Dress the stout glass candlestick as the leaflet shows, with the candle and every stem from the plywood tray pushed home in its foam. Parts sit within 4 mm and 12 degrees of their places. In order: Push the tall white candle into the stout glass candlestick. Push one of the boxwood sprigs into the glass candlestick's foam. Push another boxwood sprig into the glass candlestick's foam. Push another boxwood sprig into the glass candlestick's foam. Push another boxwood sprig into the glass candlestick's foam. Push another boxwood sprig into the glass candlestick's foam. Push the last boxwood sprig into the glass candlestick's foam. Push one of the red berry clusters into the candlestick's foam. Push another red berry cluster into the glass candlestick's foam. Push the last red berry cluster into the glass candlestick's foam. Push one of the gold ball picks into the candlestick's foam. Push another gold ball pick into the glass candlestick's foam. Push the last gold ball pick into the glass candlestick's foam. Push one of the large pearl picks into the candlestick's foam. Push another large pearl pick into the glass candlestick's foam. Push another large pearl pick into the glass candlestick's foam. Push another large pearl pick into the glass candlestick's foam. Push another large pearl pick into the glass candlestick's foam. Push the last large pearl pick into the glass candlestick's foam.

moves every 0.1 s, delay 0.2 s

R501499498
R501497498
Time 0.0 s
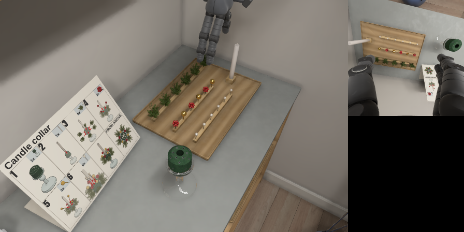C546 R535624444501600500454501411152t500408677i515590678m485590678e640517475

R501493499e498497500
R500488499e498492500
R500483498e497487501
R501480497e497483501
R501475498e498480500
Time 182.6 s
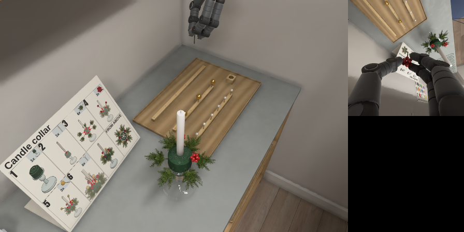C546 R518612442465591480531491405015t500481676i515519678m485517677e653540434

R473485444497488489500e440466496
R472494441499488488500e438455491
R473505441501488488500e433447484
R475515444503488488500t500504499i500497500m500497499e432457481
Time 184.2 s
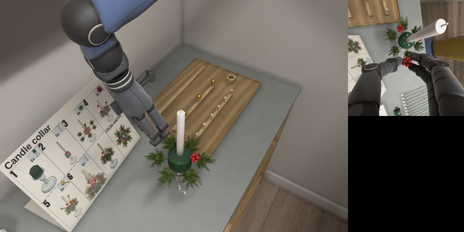C546 R487650370534594499564476427015t500481676i515519678m485517677e549515403

R510521500
R507510501
R502502499t500504498i500497499m500497499
R499498497500500500500
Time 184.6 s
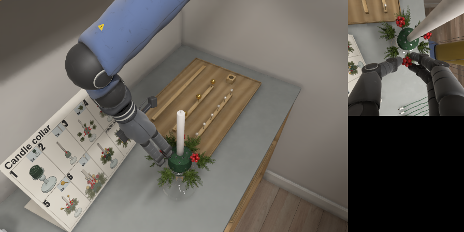C546 R490665369536593505565478427014t500481676i515518678m485516677e541521398

R499498497
hold
hold
hold
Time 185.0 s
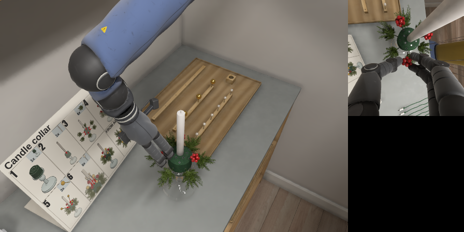C546 R490666369536593505565478427015t500480676i515519678m485517677e541521398

R501499499
R501499499
hold
R500499499
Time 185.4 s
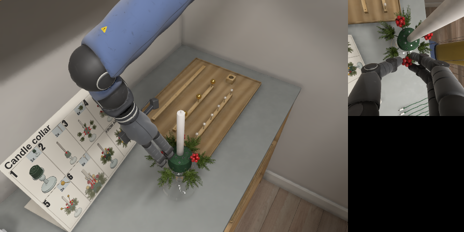C546 R490666369536593505565478427015t500480676i515519678m485517677e542521398

hold
hold
R501499499501500499500
R502499501502500498500
R502500502502499498500
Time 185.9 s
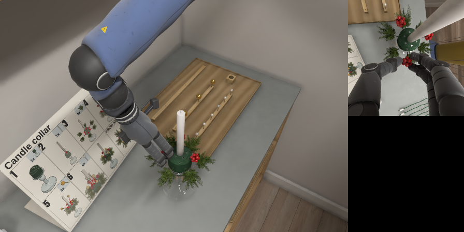C546 R490666369536593505565478427015t500480676i515519678m485517677e542521399

R502500502502499497500
R502501501502499498500
R501502499
R502503498
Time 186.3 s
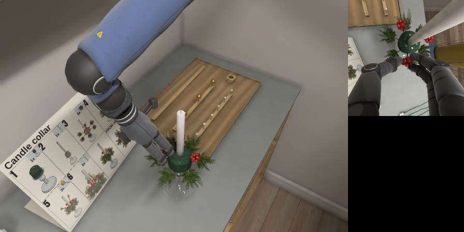C546 R491667370540591507565478427015t500480676i515519678m485517677e539522396

R502503498
R502502499
R502502500
R504502500
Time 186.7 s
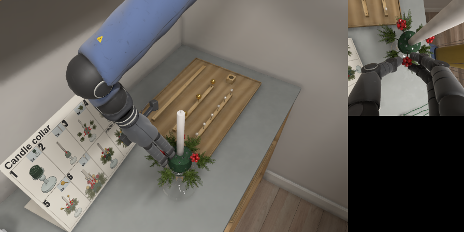C546 R492668370540591508565478427015t500480676i515519678m485517677e538523396

R506503501
R506503501
R504503501
R502501500
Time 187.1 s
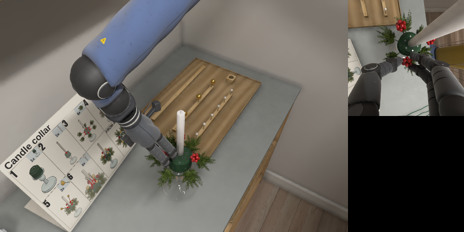C546 R493670371540591508565478427015t500480676i515519678m485517677e539524397

hold
hold
Rt500504499m500497499
R501498498t500501500i500499500m500499500
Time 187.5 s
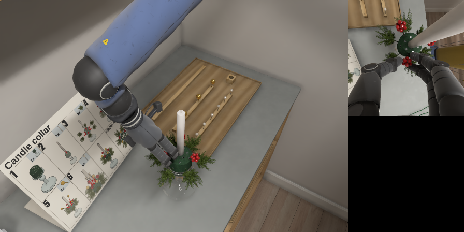C546 R494671372540591508565478427015t500480676i515519678m485517677e540524398

R500497498t500499500i500501500m500501500
R499496498t500498500i500503500m500503500
R496488497t500497500i500504500m500504500
R492478496t500495500i500505500m500505500
R489471497501502501500t500494500i500506500m500507500e498484494
